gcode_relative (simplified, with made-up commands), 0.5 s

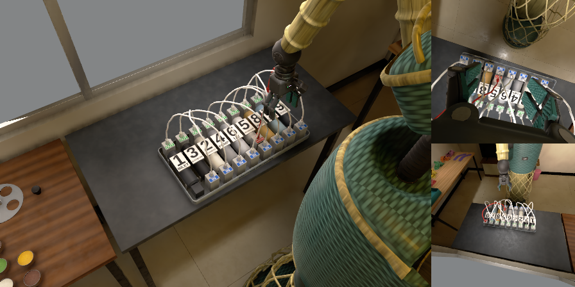R 505 -189 346, -12 1 -99, 7 100 0, 90. Base. Camera 13 515 1295, 44 -37 -82, -62 -78 2

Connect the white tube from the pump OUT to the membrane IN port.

G91 G1 X-11.2 Y1.3 Z52.9 A0.3 B3.8 C-0.1 S90.3
